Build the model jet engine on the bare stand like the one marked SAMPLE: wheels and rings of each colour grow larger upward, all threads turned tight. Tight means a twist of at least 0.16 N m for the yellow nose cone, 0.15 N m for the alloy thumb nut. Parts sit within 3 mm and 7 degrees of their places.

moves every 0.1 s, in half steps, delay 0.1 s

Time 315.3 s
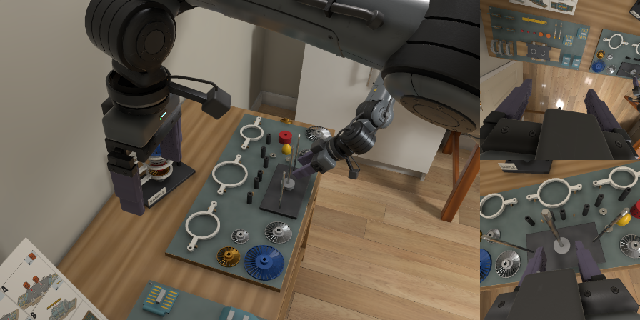C543 R550728489438575522533500594052e624629531 L474608354500600500535500594094e542541322

R509404497e542454525
R512408496e544460521
R512416496e537464516
R509436497e522472509
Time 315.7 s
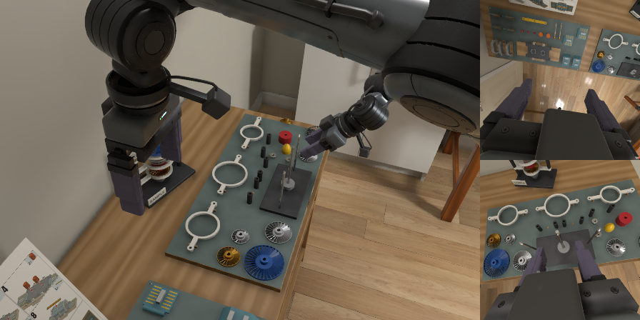C543 R553707488437575522533500594052e633619537 L474608354500600500535500594094e542541322

R504458499
R501480498
hold
hold
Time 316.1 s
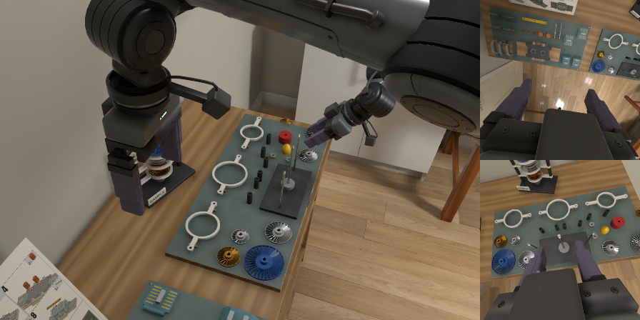C543 R554699488437575522533500594052e637615538 L474608354500600500535500594094e542541322

hold
B500499500
B501490502
B503476505
B504464507
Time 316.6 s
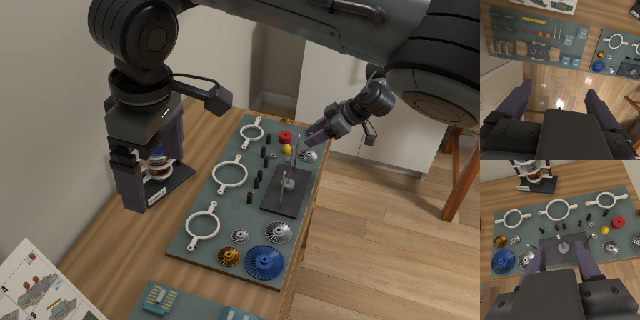C543 R554699490437575522533500594052e637615540 L475608356500600500535500594094e542541323

B504462507
B503470505
B501486503
hold
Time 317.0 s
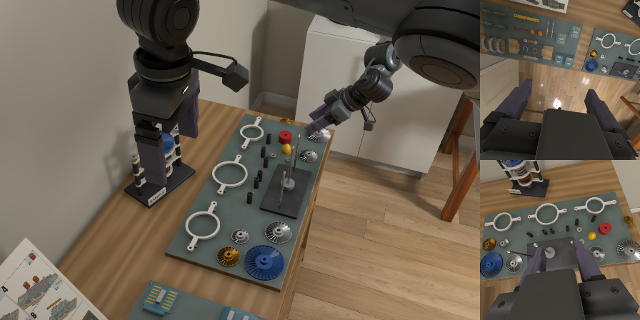C543 R556699504437575521531499595052e638615554 L479609368500600500533500594094e547541336

hold
hold
hold
hold
hold
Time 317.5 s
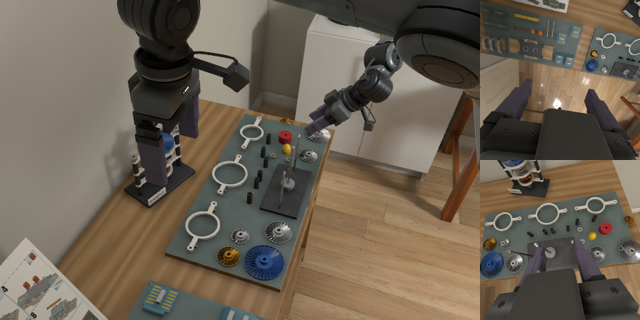C543 R556699503437575521531500595052e638615555 L479608367500600500533500594094e548541336

R498508518498504499486
R498518539494508500500
R499530561489512501500
R500540578487516500500
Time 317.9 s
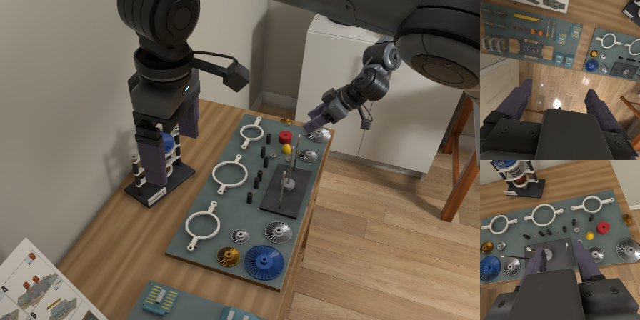C543 R556702509438575521535503594044e640614555 L479608367500600500533500594094e548541336

R498542590485518499500
R496542594485520499500
R496542594485520499500e512492502
R497542592485520501500
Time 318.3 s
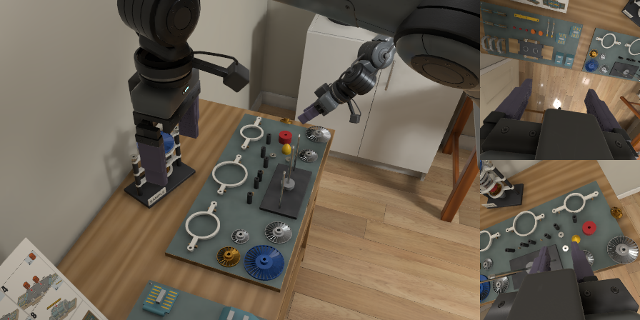C543 R555712529442578522549512587038e647613556 L479608367500600500533500594094e548541336

R496542594485520501500
R499544592485520499500
R497540592485520499500
R497540592485518499500
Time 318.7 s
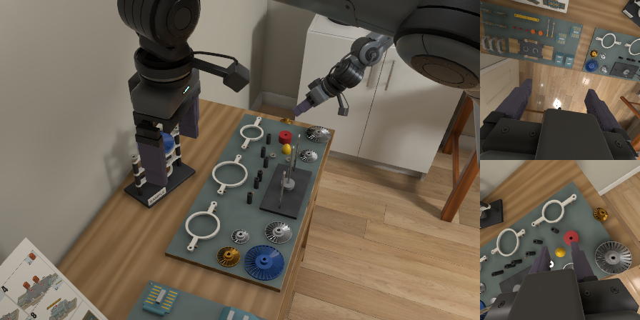C543 R554721550444580521561522576038e648614556 L479608367500600500533500594094e548541336

R497542592485518499500e478510497
R497542592485520499500
R497542592485520499500
R500544590485520499500
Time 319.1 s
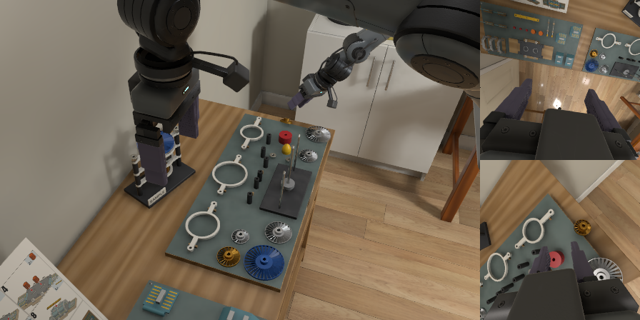C543 R554731570448583520572530563038e643617555 L479608367500600500533500594094e548541336

R497544585487518500500
R495542578487518500500
R496536558490514499500
R497526535494508500500
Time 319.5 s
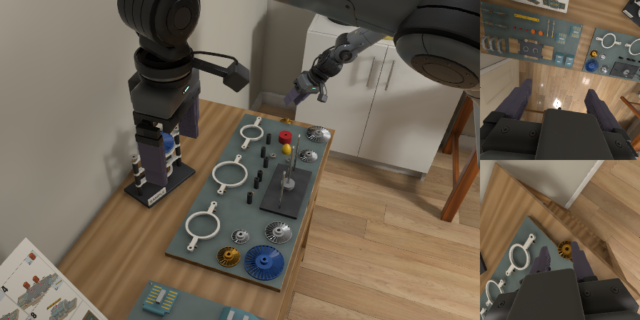C543 R553740589450585518579536549038e635625552 L479608367500600500533500594094e548541336

R499514515
hold
R499500502502502501500
hold
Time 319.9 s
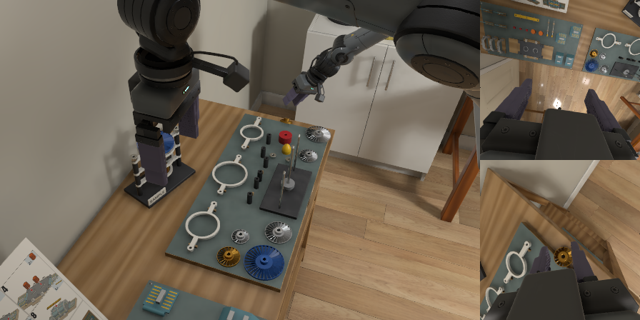C543 R553743591451585517581537546038e631629549 L479608367500600500533500594094e548541336

hold
R497520491498500499500
R492540480496500499500e470526482
R489550475496498499500
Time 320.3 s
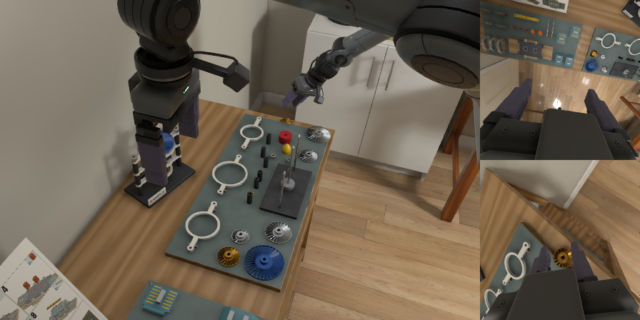C543 R552746590451586517581538545038e630630548 L479608367500600500533500594094e548541336

R490544480498498499500
R497536484
R496524488
R497512495
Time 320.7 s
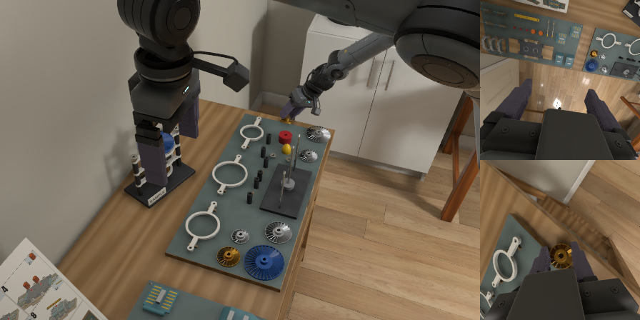C543 R551755586451586515581538546038e624638543 L479608367500600500533500594094e548541336

hold
hold
hold
R498500499500500500462
hold
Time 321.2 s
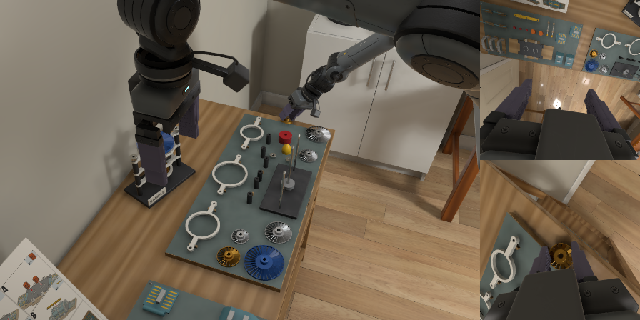C543 R550756585451586515581538546038e623639542 L479608367500600500533500594094e548541336

hold
hold
hold
hold
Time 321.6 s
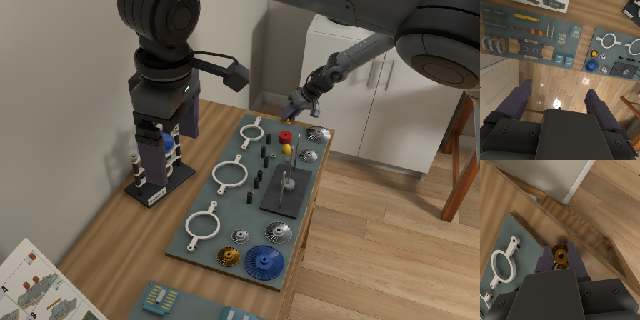C543 R550756585451586515581538546022e623639542 L479608367500600500533500594094e548541336

hold
hold
R501496503
R503482509
R504464512
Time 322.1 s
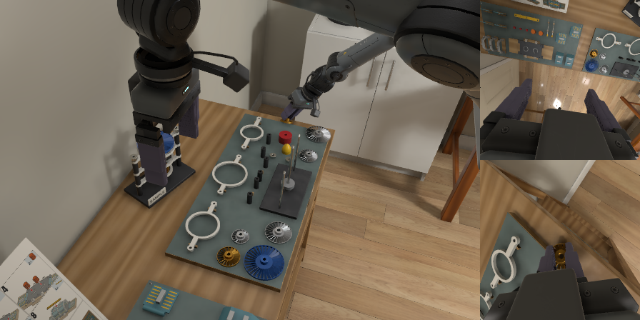C543 R550755586451586515581538546020e623639542 L479608367500600500533500594094e548541336

R503448492504494499500
R498438461511488499500
R496434436513484500500e542436537
R495434420513482500500e539442530
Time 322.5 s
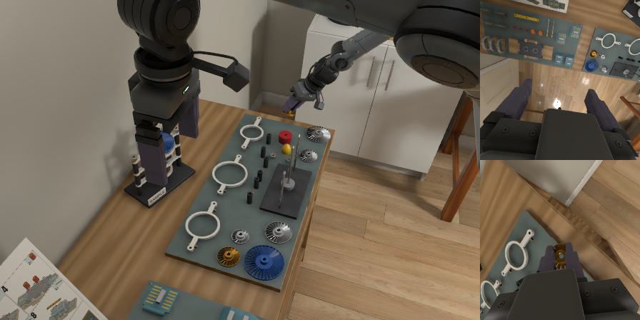C543 R551743581451585517578535552020e631629549 L479608367500600500533500594094e548541336

R491438413515482501500e535454520
R490442408514480502500e529466514
R491444406514480502500e522472509
R491446406515482501500
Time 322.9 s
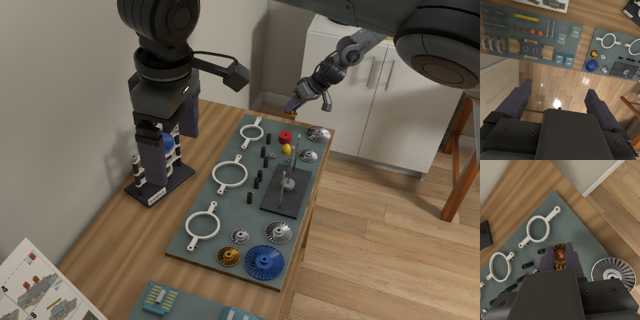C543 R549729562447583519569529567020e639618554 L479608367500600500533500594094e548541336

R490450404513482500500
R490452404515482501500
R492454403515482501500
R490454402515482501500e479494499
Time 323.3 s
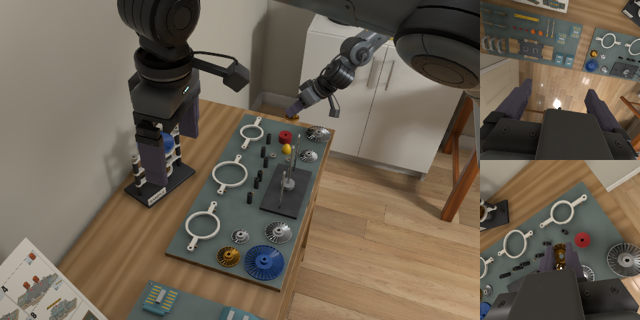C543 R547718540444580521559520578020e641615555 L479608367500600500533500594094e548541336

R488456401515482501500e467494498
R489460399515482501500
R491464398515484501500
R491466398515484501500
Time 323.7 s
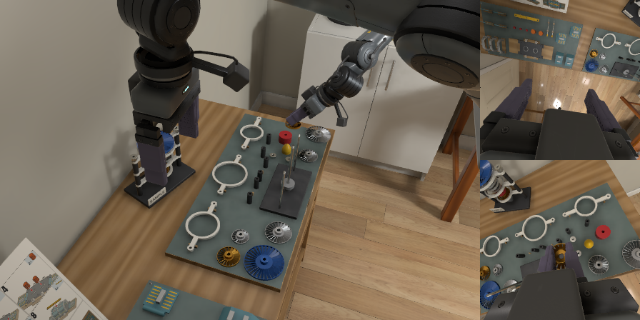C543 R545708518441577522547511588020e635614554 L479608367500600500533500594094e548541336

R491472400513482500500e432514476
R491480406513484500500e428518474
R493492430511488499500e442522472
R497504453506492500500e461516479
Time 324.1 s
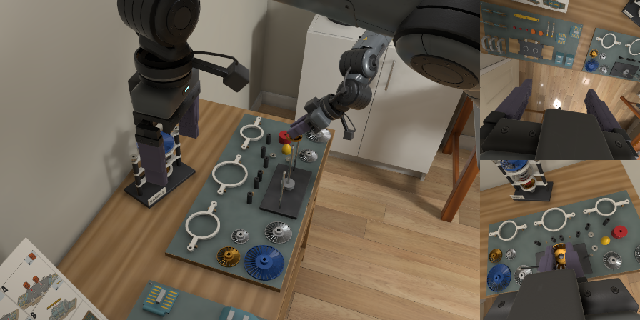C543 R543702496438575522535502593020e621618550 L479608367500600500533500594094e548541337

R499506477e480508489
Re496504494
hold
hold
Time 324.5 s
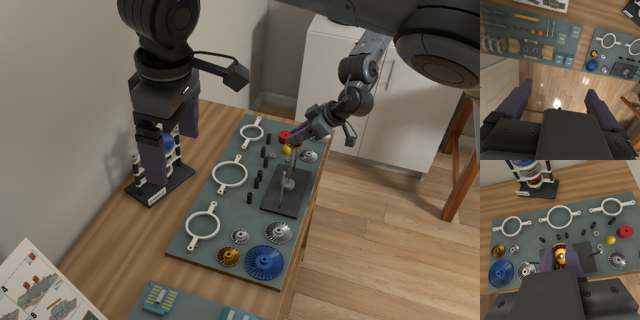C543 R542703492437575522533500594020e615620547 L479608367500600500533500594094e548541336

hold
R497504501501500498500
R497510501501500496500
R497512501
R499510502
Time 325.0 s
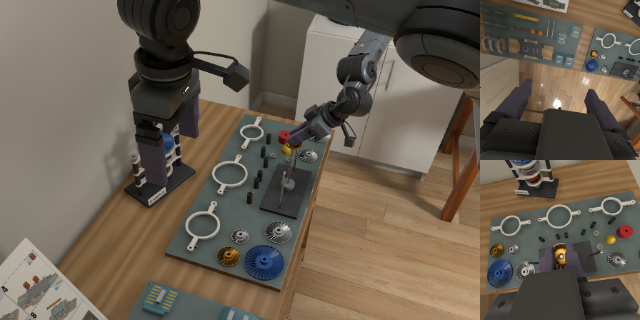C543 R542704492438575522533499594020e615621547 L479608367500600500533500594094e548541336

R500510500
R500510500
R500508500
hold
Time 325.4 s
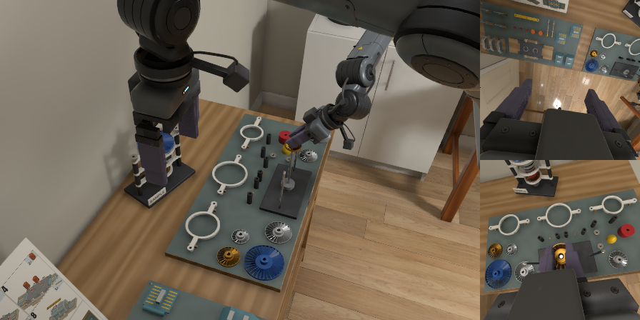C543 R542706492438576522533499594020e615622546 L479608367500600500533500594094e548541336

hold
R500524500
R500550500
R500568500e475508486
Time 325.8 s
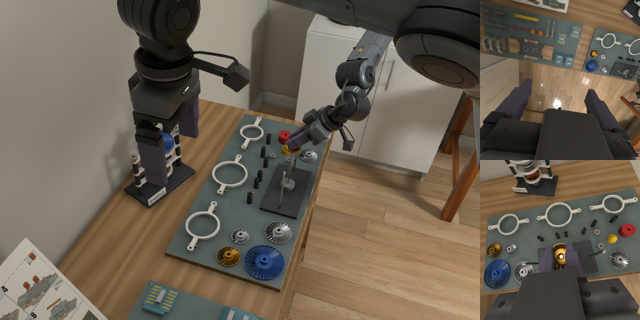C543 R542709492439576522533499594020e614622546 L479608367500600500533500594094e548541336

R500578500e467512479
R500584500e467522472
R502584501e470528469
R502578501e482534473
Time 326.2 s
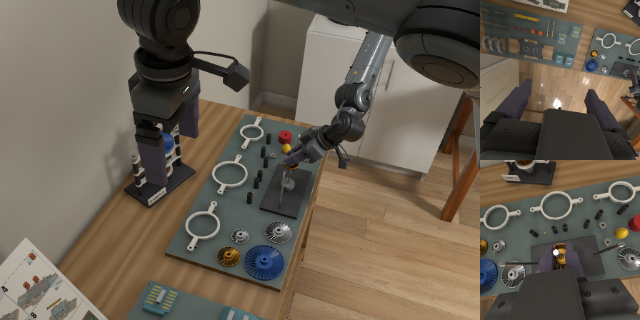C543 R542726492438575523533499594020e607626541 L479608367500600500533500594094e548541336

R500570500e497544476
R502554501
R500532500500500500512
R500514500
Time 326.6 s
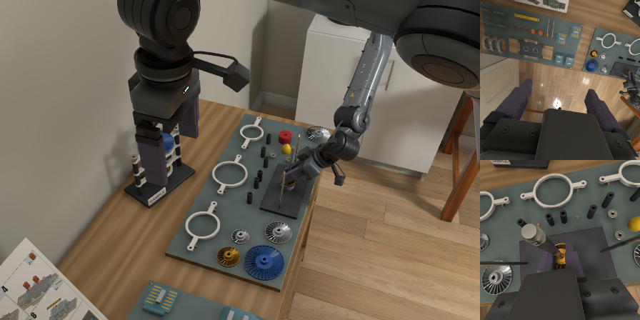C543 R542741492438575522533499594020e605634535 L479608367500600500533500594094e548541336

hold
hold
hold
hold
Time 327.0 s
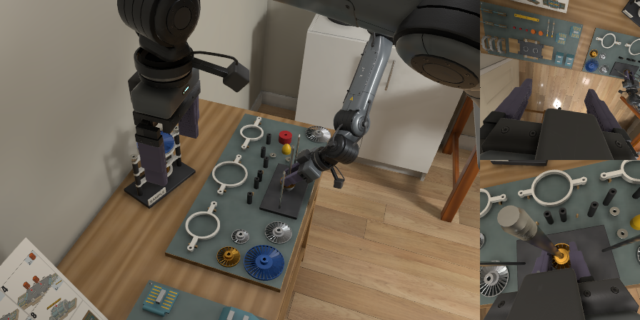C543 R542743492438575523533499594032e605636534 L479608367500600500533500594094e548541336

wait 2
R514486496e515496513
R527470488500498500506e527496521
R537462464500496500500e516494514
R539462439500494500500e494496498
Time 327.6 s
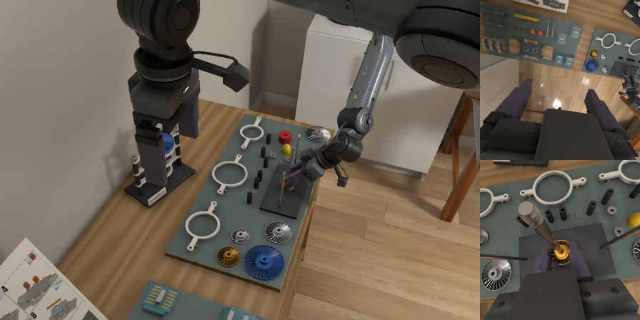C543 R545740491438576522533499594032e608635537 L479608367500600500533500594094e548541336

R526474420500492500500e475508479
R507488408499492502500e466524462
R486498403499492502500e468538449
R468504405500492500500e476544446
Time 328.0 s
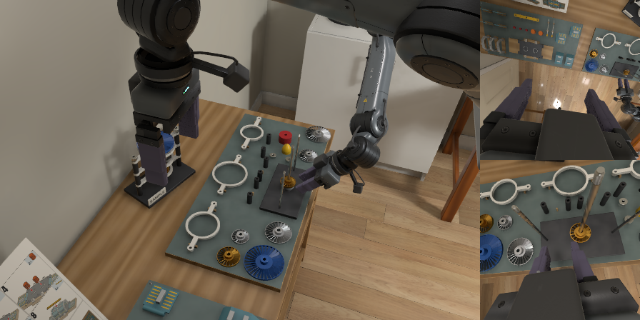C543 R550734474437575518527499596038e604637533 L479608367500600500533500594094e548541336

R454506411500492500500e480546445
R443508418500492500500e481542443
R436508426500492500500
R428506432499492502500
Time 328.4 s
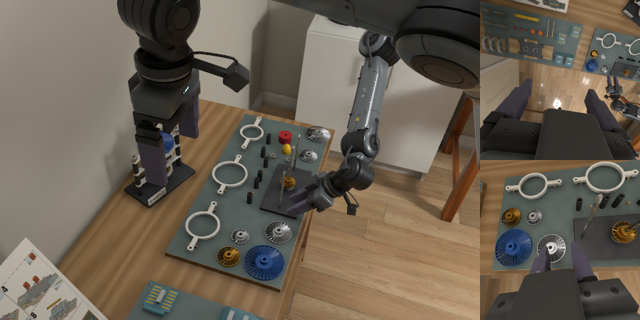C543 R541735454436575515521499598038e599647520 L479609367500600500533500594094e548541336

R424504437499490502500
R420504442500490500500
R416504449500492500500e471510436
R414504455498492499500e467500434
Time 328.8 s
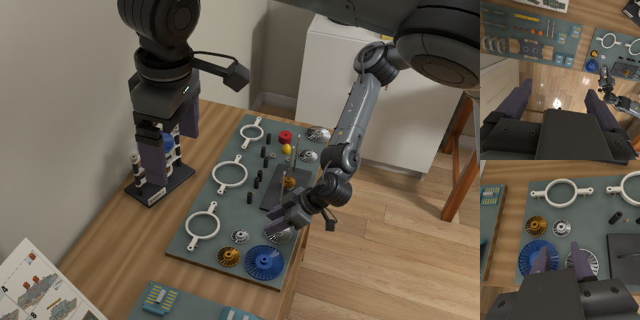C543 R523737440434575510515499599038e594653506 L479608367500600500533500594094e548541336

R412504460498492499500e469496435
R420506467500492500500
R440506478499494502500
R461506489
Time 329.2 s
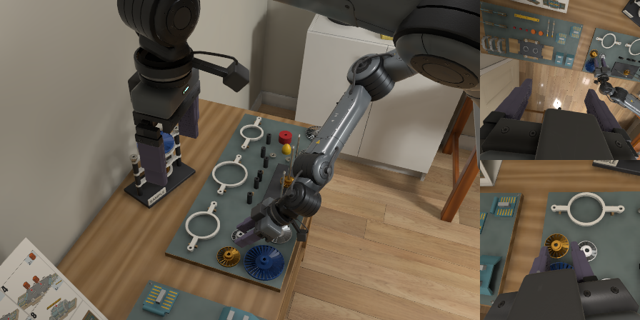C543 R504738431434575506509499600038e587653491 L479608367500600500533500594094e548541336

R482506496500498500500
hold
hold
R498522499
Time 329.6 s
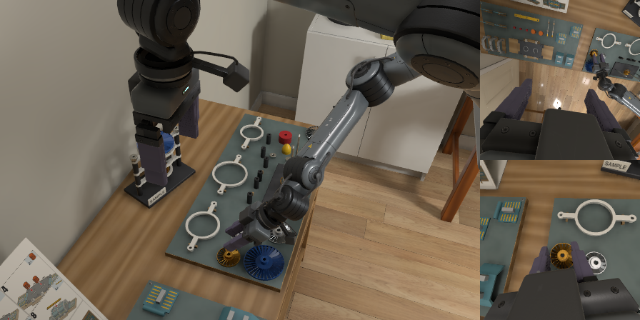C543 R499739429434575505507500600038e585652487 L479608367500600500533500594094e548541336

R494546498
R494552498
R494546500
R497536501
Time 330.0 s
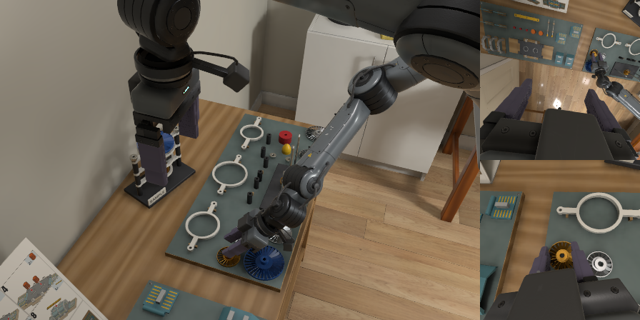C543 R498747429434575505507500600038e586655480 L479608367500600500533500594094e548541336

R500526500
R499514502
hold
hold
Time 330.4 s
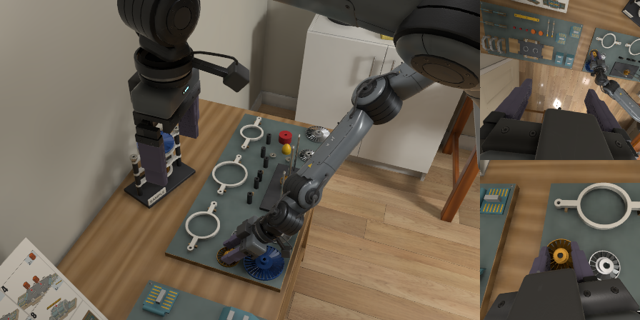C543 R497753429434575505507500600038e587657474 L479608367500600500533500594094e548541336

hold
R500500500500500500462
hold
hold
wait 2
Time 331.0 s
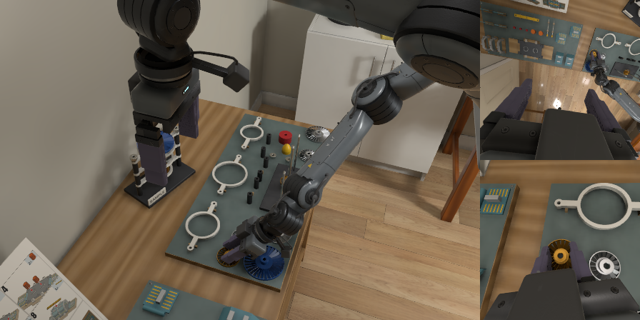C543 R497753429434575505507500600034e587657474 L479608367500600500533500594094e548541336

hold
R500490500
R500472500e489486528
R505452510500502500500e487480553
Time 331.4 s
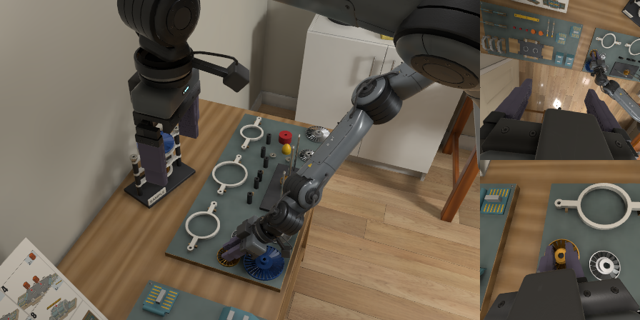C543 R497752429434575505507500600020e587656475 L479608367500600500533500594094e548541336

R515434526500506500500e495482580
R527424540500508500500e503482594
R532420551500508500500e512482597
R536420556500508500500e522484592
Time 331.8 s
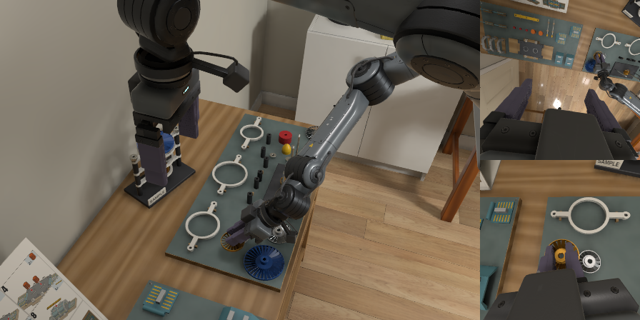C543 R501738434434574507511500599020e586652491 L479608367500600500533500594094e548541336

R541424560500508500500e531486586
R544430563500508500500e539490578
R545434568501508498500e547494574
R548438571501508498500
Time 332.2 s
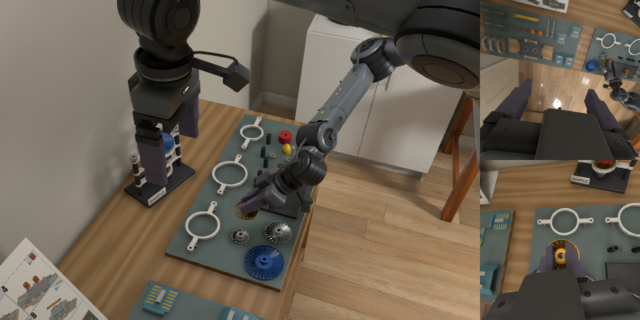C543 R510721447434574511517500599020e593649511 L479608367500600500533500594094e548541336

R550442573502510501500
R553450574502510501500
R555454577500508500500
R555462581500508500500e574496552
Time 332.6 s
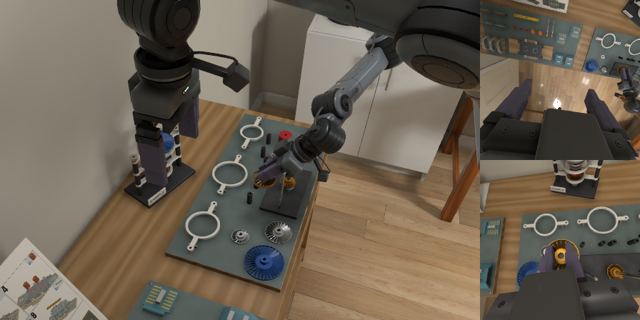C543 R521708463435574515523500597020e607649526 L479608367500600500533500594094e548541336

R558472585501510498500e569488552
R558482585501510498500e570478555
R557496582500508500500
R549510569500506500500
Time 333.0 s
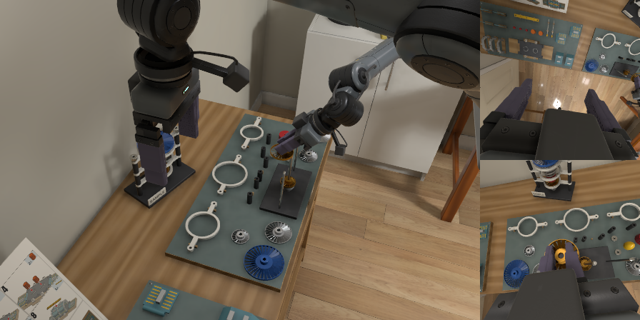C543 R534700481436574519529500596020e623646538 L479608367500600500533500594094e548541336

R533516547500506500500
R517514525
R506506508
hold
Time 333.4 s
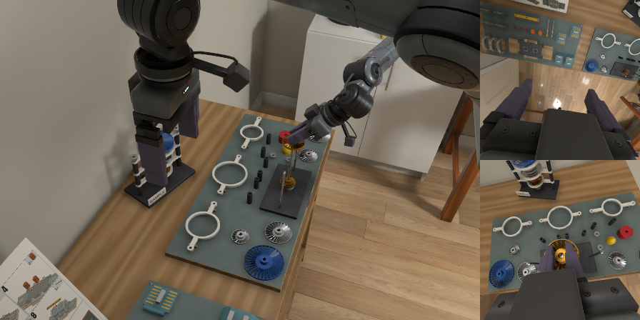C543 R542703492437574522533500594020e632638545 L479608367500600500533500594094e548541336

hold
R500502500
R500502500
R501504498
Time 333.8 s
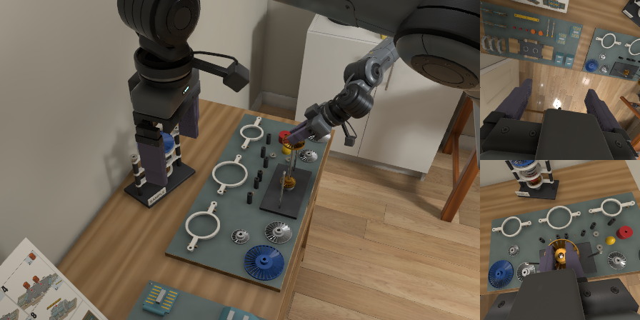C543 R542703492437574522533500594020e632637546 L479608367500600500533500594094e548541336

R501508496502500501500
R499510497
R500510500
R500510500
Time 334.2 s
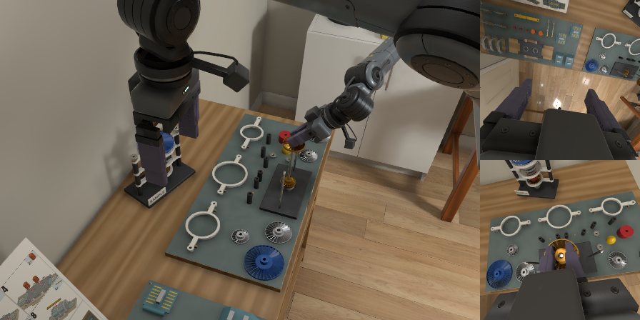C543 R542705492437574523533499594020e631637545 L479608367500600500533500594094e548541336

R500512500
R500508500
hold
hold
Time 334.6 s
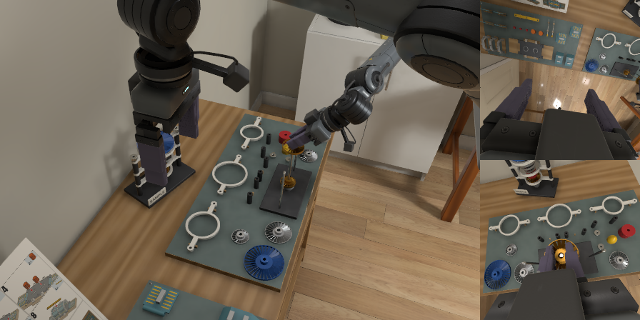C543 R542707492437574523533499594020e631637546 L479608367500600500533500594094e548541336

hold
R500520500
R500544500
R500562500e475502492
